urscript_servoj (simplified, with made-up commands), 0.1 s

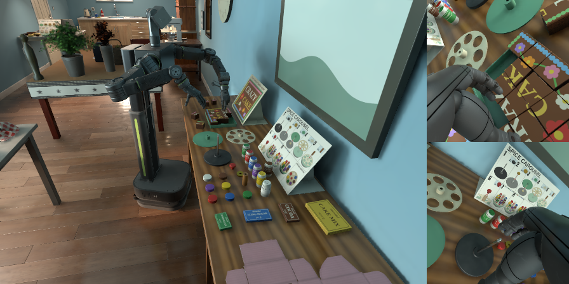R joints 126 104 -114 134 -108 72 -148, 392 -379 288, 0 0 -100, 100 0 0, 81, tips 13 -10 103, 18 89 104, 3 90 105, -11 90 102, -24 88 86. L joints 82 33 -103 96 84 -50 -8, 494 63 108, -8 23 -97, -32 91 24, 55, tips 13 -5 104, 20 -73 106, 5 -72 105, -8 -34 53, -18 -33 47. Torso joints 775. Base. Camera 671 -1563 806, -12 84 -53, 99 16 2
right: servoj([2.2062, 1.8221, -1.9968, 2.3368, -1.8820, 1.2550, -2.5798])
right: rq_move(0)
right: set_thumb([0.013, -0.010, 0.103])
right: set_index([0.018, 0.089, 0.104])
right: set_middle([0.003, 0.090, 0.105])
right: set_ring([-0.011, 0.090, 0.102])
right: set_little([-0.024, 0.088, 0.086])
left: servoj([1.4331, 0.5801, -1.8002, 1.6672, 1.4686, -0.8787, -0.1342])
left: rq_move(82)
left: set_thumb([0.013, -0.005, 0.104])
left: set_index([0.020, -0.073, 0.106])
left: set_middle([0.005, -0.072, 0.105])
left: set_ring([-0.008, -0.034, 0.053])
left: set_little([-0.018, -0.033, 0.047])
set_torso([0.775])
set_base([0.000, 0.000, 0.0000])

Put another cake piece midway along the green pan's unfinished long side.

right: servoj([2.2061, 1.8226, -1.9967, 2.3357, -1.8822, 1.2550, -2.5813])
left: servoj([1.4341, 0.7908, -1.8124, 1.8242, 1.4437, -0.8786, -0.1530])
left: rq_move(81)
left: set_middle([0.005, -0.073, 0.105])
left: set_ring([-0.008, -0.034, 0.055])
left: set_little([-0.018, -0.033, 0.048])
